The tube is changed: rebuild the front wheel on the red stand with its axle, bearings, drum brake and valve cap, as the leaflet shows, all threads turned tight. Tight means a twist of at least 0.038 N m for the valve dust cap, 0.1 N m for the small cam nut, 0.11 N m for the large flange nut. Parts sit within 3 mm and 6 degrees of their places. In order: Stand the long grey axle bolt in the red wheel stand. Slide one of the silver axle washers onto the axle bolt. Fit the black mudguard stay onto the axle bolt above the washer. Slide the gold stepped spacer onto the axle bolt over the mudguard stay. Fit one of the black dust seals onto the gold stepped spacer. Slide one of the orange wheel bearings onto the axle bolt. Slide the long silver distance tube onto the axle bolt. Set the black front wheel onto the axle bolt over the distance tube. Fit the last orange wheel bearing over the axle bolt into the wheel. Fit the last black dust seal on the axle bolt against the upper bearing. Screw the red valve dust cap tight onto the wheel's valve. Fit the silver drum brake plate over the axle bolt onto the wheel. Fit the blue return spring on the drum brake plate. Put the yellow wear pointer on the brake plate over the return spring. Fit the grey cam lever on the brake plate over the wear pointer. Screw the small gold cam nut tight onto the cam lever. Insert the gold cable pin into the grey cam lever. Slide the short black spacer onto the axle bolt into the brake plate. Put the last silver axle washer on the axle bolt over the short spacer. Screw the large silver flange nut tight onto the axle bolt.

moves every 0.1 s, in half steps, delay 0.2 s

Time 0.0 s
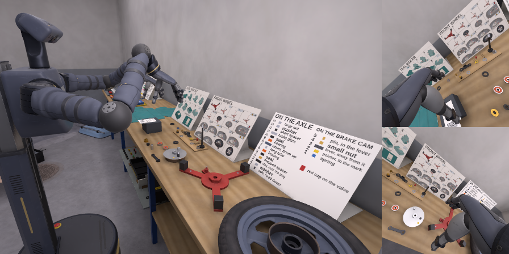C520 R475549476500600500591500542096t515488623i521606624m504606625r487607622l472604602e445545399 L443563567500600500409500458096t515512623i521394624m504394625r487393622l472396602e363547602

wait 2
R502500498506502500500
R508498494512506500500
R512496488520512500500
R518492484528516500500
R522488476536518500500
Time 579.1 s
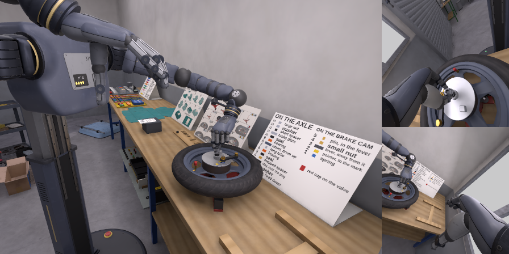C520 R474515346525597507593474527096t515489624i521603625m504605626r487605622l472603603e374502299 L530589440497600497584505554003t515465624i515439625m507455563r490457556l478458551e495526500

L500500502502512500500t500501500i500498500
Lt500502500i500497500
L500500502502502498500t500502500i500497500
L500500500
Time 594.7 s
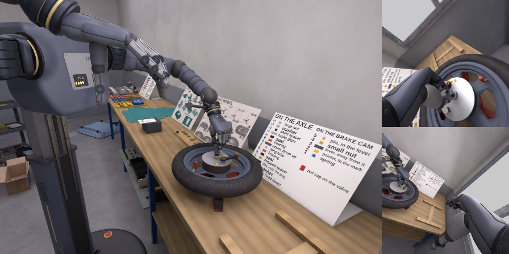C520 R474515346525597507593474527096t515489624i521603625m504605626r487605622l472603603e374502299 L530589441502600497468504595003t516466624i515440626m506456565r490459557l479460552e485519531

L502500500498572500500
L502500500500580500500t500480493m500499500r500498499
L502500498502596500500
L500500498502610500500e540506384
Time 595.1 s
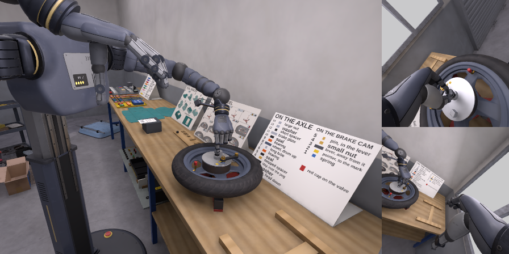C520 R474515346525597507593474528096t515489624i521603625m504605626r487605622l472603603e374502299 L530589441500600496518504598003t516466624i515440626m506456563r490458557l478459551e489523522

L500500498502614500500
L500500498502614500500
L500500498502614500500
L500498498502588500500t500490497i502511496
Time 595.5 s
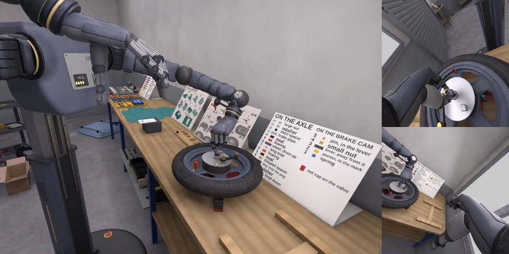C520 R474515346525597507593474527096t515489624i521603625m504605626r487605622l472603603e374502299 L530590440497600497584504554004t516466624i515440626m506455563r490457556l478459551e496524496

L500498498504544500500t500501500i500501500
L500500500504516500500i500498500
L500500502502506500500t499502500i500497500
Lt499503500i500497500
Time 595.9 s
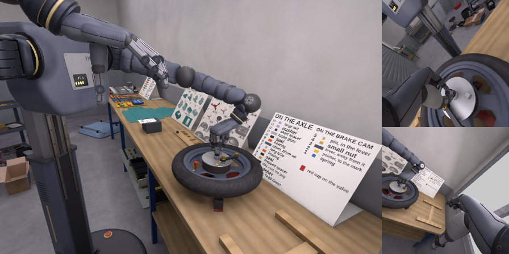C520 R474515346525597507593474528096t515489624i521603625m504605626r487605622l472603603e374502299 L530589440495600499600505506006t517468625i515439626m506455563r490457556l478459551e496524481

Lt499505500i499495500m500500502r500501502l500501502
Lt499503500m500503504r500502505l500501504
Li500498499m500501504r500501504l500501503
Lm500501507r500503504l501501505
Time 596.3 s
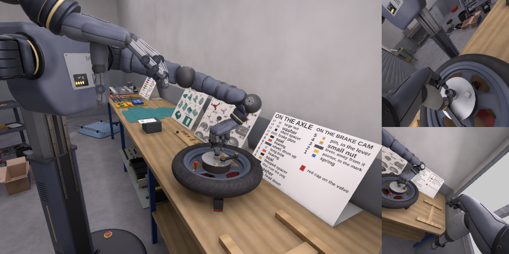C520 R474515346525597507593474527096t515489624i521603625m504605626r487605622l472603603e374502299 L530590440495600499600505504012t516472625i515435626m506455564r490457557l478459552e496524481

L500500502502476500500t499500500r500502504e502494524
L500500502502432498500m500500505l501501504
L500500504500400500500r500500502l500500502
L500500506498388500500m500500502r500500502l500500501e484508636
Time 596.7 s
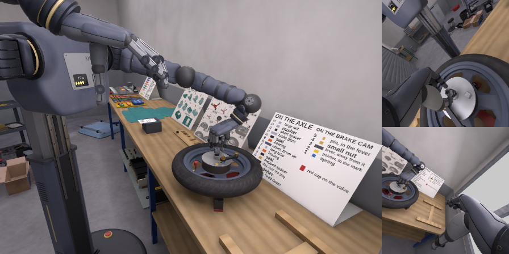C520 R474515346525597507593474527096t515489624i521603625m504605626r487605622l472603603e374502299 L530590440496600500598504518013t515473625i515433625m506457572r490460563l479461558e497523488

L500498506498386500500
L498498502498386500500r500499501
L496498500498394500500e464490606
L498496500498410500500
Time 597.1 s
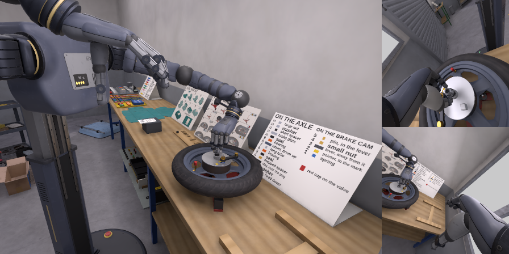C520 R474515346525597507593474528096t515489624i521603625m504605626r487605622l472603603e374502299 L530590441498600498544503590012t515473625i515433625m507457574r490460565l478461559e491524516

L498498500498420500500e480468556
L498500500498428500500
L498500502498438498500
L498500500498444500500
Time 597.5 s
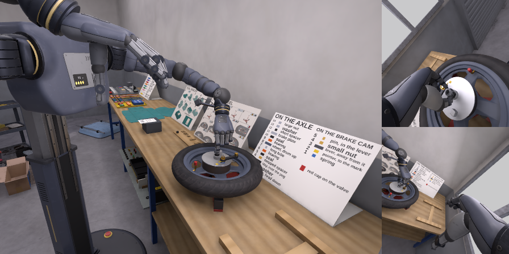C520 R474515346525597507593474527096t515489624i521603625m504605626r487605622l472603603e374502299 L530589441500600497489503599012t515473625i515433625m507457574r490460566l478461559e487518529

L498500498498446500500e492498514
L498500498500442500500e486530512
L498500500500436500500e480560508
L500500500500430500500e478578498
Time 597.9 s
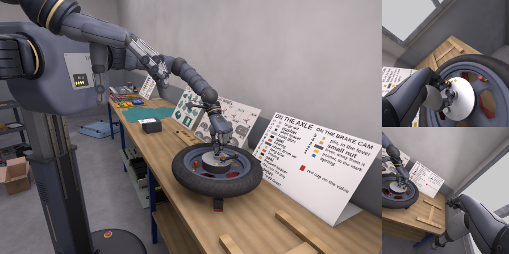C520 R474515346525597507593474527096t515489624i521603625m504605626r487605622l472603603e374502299 L529590441501600497444503583012t515473625i515433625m507457574r490460566l478461559e484519532

L502500500500420500500e484580480
L502500502502404500500
L502500500502392498500
L502500498502388498500
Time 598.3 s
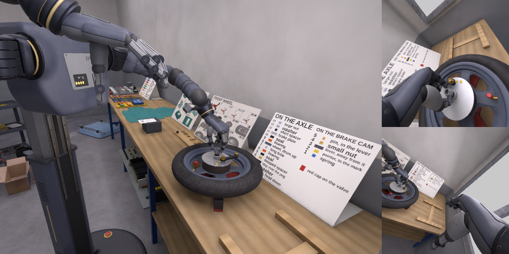C520 R474515346525597507593474528096t515489624i521603625m504605626r487605622l472603603e374502299 L529590441502600497411503545012t515473625i515433625m507457574r490460566l478461559e482534528

L500500498502404500500t500494499i500504500e520538412
L498500498502450500500
Lt500495500i500504500
Lt500501500i500504500
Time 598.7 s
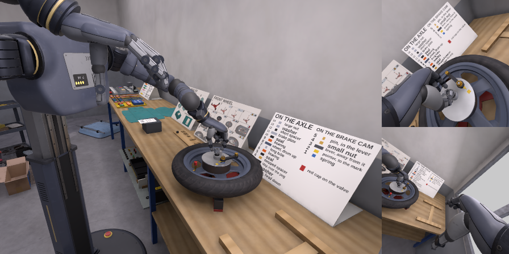C520 R474516346525597507593474527096t515489624i521603625m504605626r487605622l472603603e374502299 L530589440504600500404504473007t515469624i515436625m507457574r490460566l478461559e485542513

L500502502502520500500i500504500
L500502502502564500500i500503500
L500502502500598502500t501492498i501505498
L498500502500612502500t501485496i502512496m500500497r500500497l501500498e480448586
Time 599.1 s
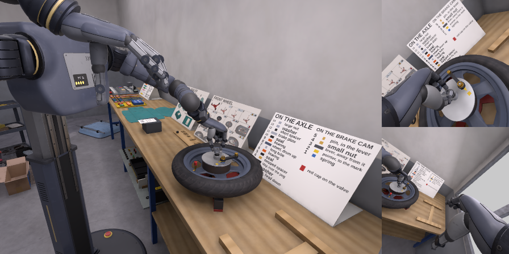C520 R474515346525597507593474527096t515489624i521603625m504605626r487605622l472603603e374502299 L530589440504600500401504485007t515470624i515439626m507457574r490460566l478461559e484540519

L498498502498608500500t501479493i503518492e490438566
L500498502498592500500t501481494m500500497r500500497l501500497
L500498500498578500500i503519493m500500497r500500497
L500498498498572502500m500500497l501500498e512452506
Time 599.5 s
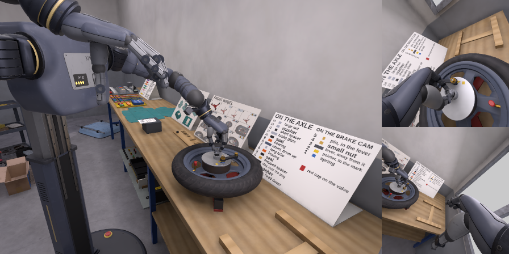C520 R474515346525597507593474528096t515489624i521603625m504605626r487605622l472603603e374502299 L530590441503600498420503560003t516466624i516440625m507457571r490460563l479461557e481529532

L500498500498568502500m500500497r500500497l500500498e520448494
L502498502498562500500
L502498502498560500500m500500497r500499497l500500498
L502498500500566500500
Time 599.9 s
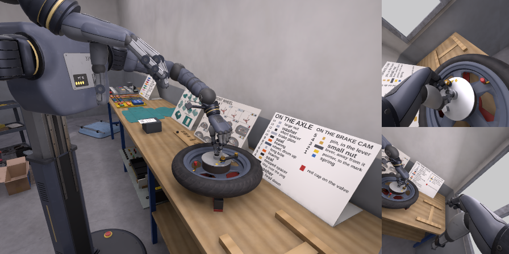C520 R474515346525597507593474527096t515489624i521603625m504605626r487605622l472603603e374502299 L530590441501600497466503594003t515466624i515440625m507457568r490460560l479461554e484521532

L500498498500576500500m500500497r500499498l500499498
L500498498498582500500
L500500498498594500500e532512420
L500500498500606500500m500499498r499499499l500499499
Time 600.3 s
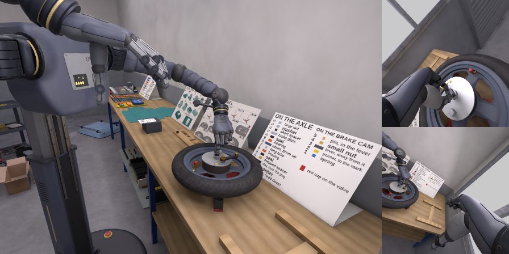C520 R474515346525597507593474527096t515489624i521603625m504605626r487605622l472603603e374502299 L530590441499600497513503599003t515466624i515440625m507456565r490459557l479460552e488526523

L500500498502612500500
L500498498502612500500
L500500498502612498500
L500500500502610498500t501485495i503516494r500499499e508480374
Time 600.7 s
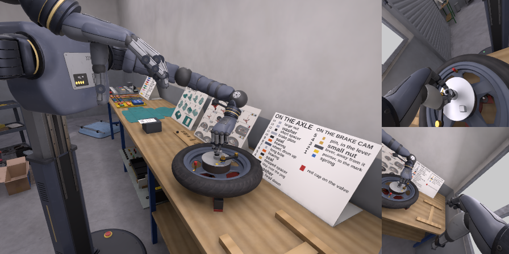C520 R474515346525597507593474527096t515489624i521603625m504605626r487605622l472603603e374502299 L530590440496600498585505552004t515466624i516440625m507455563r490458556l478459551e495526498

L500498500502578500500t500494498i501507498
L500498500502534500500t500501500i500499500r500501500
L500498502502510498500t500502500i500498500r500501501
L500498502502504498500t500502500i500497500
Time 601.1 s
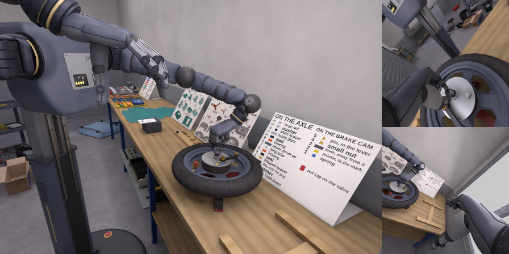C520 R474515346525597507593474527096t515489624i521603625m504605626r487605622l472603603e374502299 L530590440495600499600505500005t515468624i516439625m507455563r490457556l478459551e496524480

L502500502t500503500i500497500
Lt500502500
Lm500501503r500500502l500501501
Lt500501500i500499500m500501507r500502503l500501503
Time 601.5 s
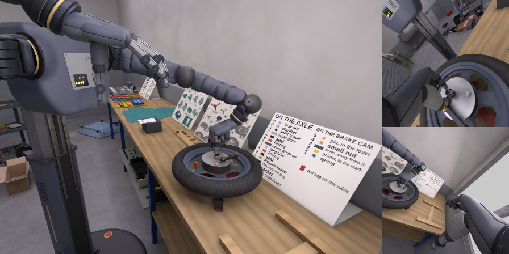C520 R474515346525597507593474528096t515489624i521603625m504605626r487605622l472603603e374502299 L530590440496600500600504497010t515471624i516436625m507455563r490458557l478459551e496523479

L500500502500498500500m500502507r500501506
L500500502500462500500m499500503r500501504l501501505
L500502502500414500500m499500502l501501504
L500502504500390500500m500500502r500500502l501501504e492514630
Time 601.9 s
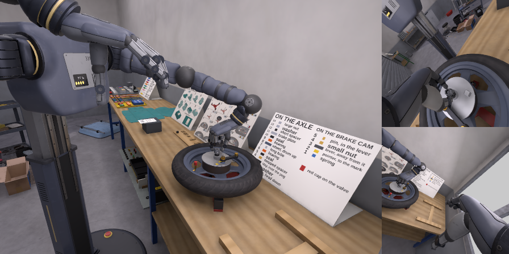C520 R474515346525597507593474527096t515489624i521603625m504605626r487605622l472603603e374502299 L530590440496600500600504501011t515472624i516434625m507457569r490460561l478460554e496524482

L500500506498384500500m500501503r500500502
L498498504498384500500m500500502r500500502e470504640
L498496502498384500500m500500502r500500502l500500501
L498496498496396500500m500499502
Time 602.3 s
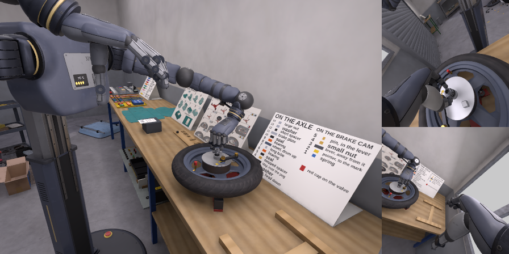C520 R474515346525597507593474528096t515489624i521603625m504605626r487605622l472603603e374502299 L530590441497600498568503573011t515472624i516434625m506458572r490460564l479461559e493526510

L498496498496412500500e472478576
L498500500498420500500
L500500502500428498500m500499501
L498500500498438498500e492470526
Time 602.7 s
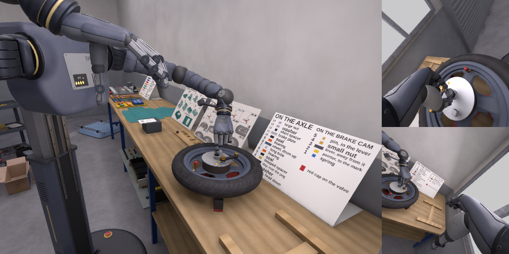C520 R474515346525597507593474527096t515489624i521603625m504605626r487605622l472603603e374502299 L530590441500600497494503600011t515472624i516434625m506457574r490460566l479461560e486522528

L496498498498442500500e492486518
L496498498498442502500e486516516
L498500500500438500500e480548510
L500500500500430500500e478568500
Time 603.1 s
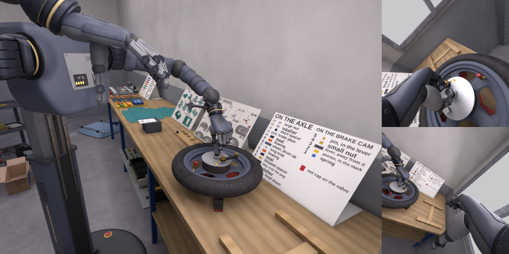C520 R474515346525597507593474527096t515489624i521603625m504605626r487605622l472603603e374502299 L529590441501600496451504587012t515472624i516434625m506456574r490460566l479461560e484520533

L502500500500424500500e484568486
L502500500500412498500
L502500498502396498500
L500500498502386500500
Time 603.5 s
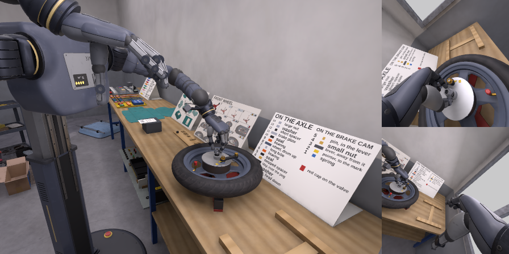C520 R474515346525597507593474528096t515489624i521603625m504605626r487605622l472603603e374502299 L529590441503600497416504554012t515472624i516434625m506456574r490460566l479461560e481534530

L500500498502386500500t500499500i500502500e522548400
L500500498502420500500t500496500i500505500
L498500500
Lt500496500i500505500
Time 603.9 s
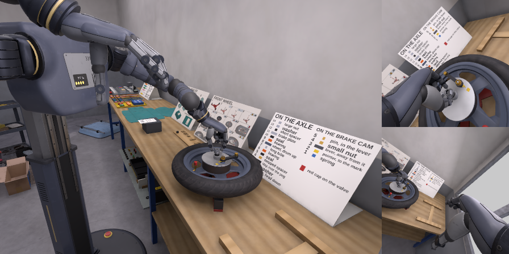C520 R474515346525597507593474527096t515489624i521603625m504605626r487605622l472603603e374502299 L530590440504600499403504477011t515471624i516435626m506456574r490460566l479461560e484544513

L498502504502504500500t500496500i501505500
L500500500502536500500t500499499i500503499
L500502500502580500500t500492497i501510496m500500498r500499499l500499499
L500502502500606502500t501484495i503516494m500500497r500500497l501500497e482452592
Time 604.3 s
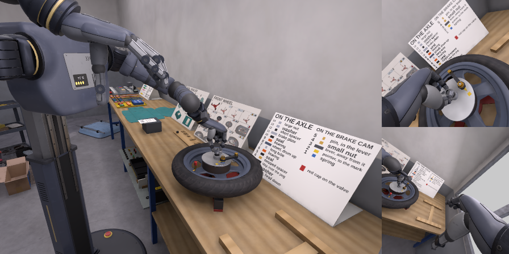C520 R474515346525597507593474527096t515489624i521603625m504605626r487605622l472603603e374502299 L530590441504600501402504481006t516468625i516439626m506456574r490460566l479461560e484543515

L498500504498612502500t501481494i503519493m500500497r500500497l501500497
L500498502498602500500i503518493m500500497r500500497l501499497e490444560
L500500502498584500500i503519493m500500497r500500497l501499497
L500500500498574500500m500500497r500500497
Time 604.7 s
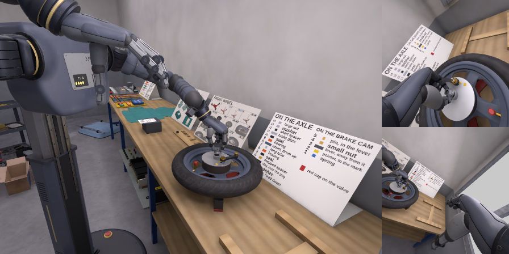C520 R474515346525597507593474528096t515489624i521603625m504605626r487605622l472603603e374502299 L529590441503600499413503549003t516466624i515440625m506456571r490460563l479461557e481532531

L500500500498570500500m500500497r500500497l500500498e512454506
L502500502498564500500e520450494
L504500502498560500500m500500497r500499497l500500498
L502500500500560500500
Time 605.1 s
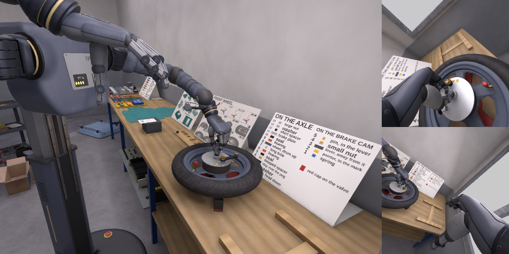C520 R474515346525597507593474527096t515489624i521603625m504605626r487605622l472603603e374502299 L529590441502600497452504587003t516466624i516440625m507456568r490460559l479460554e483523533

L502500500500568502500m500500497l500499498
L500500500500576502500
L500500500498582500500t500483494i504519492m500499498r499499499l500499499
L502500500500594500500e534512418
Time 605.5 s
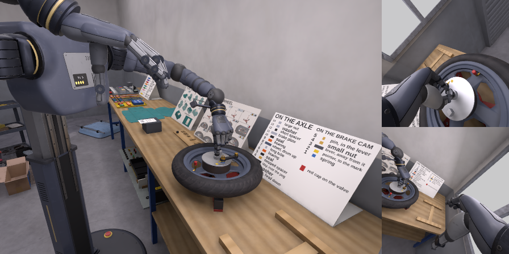C520 R474515346525597507593474527096t515489624i521603625m504605626r487605622l472603603e374502299 L530590441500600496498504600003t516466624i516440625m507456565r490459557l479459552e486525526

L502500498500606500500
L500500498500612500500r500498499l500499500
L500500498502614500500e530488362
L500500498502614498500
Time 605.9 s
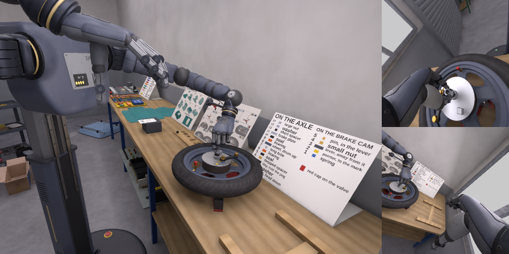C520 R474515346525597507593474527096t515489624i521603625m504605626r487605622l472603603e374502299 L530590441497600496566505575004t515466624i519441625m507455563r490458556l478459551e494527505

L500498498502606498500t502486496i500515495
L500498500502568500500t501495499i500505499
L500498500504526500500t500501500i500499500r500501500
L500500502502508498500t499502500i501498500
